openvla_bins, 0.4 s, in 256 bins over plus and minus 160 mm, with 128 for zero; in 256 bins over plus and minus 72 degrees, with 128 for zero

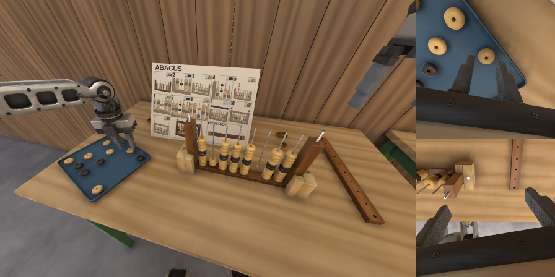R 337 -69 256, 0 76 66, 100 1 -2, 110. L -303 24 517, 0 76 65, 100 -4 6, 32. Base. Head 1 41. Camera 401, 0 -76 -66

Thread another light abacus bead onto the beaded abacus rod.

128 128 128 128 128 128 255 128 142 141 128 130 129 75 128 128 128 128 128
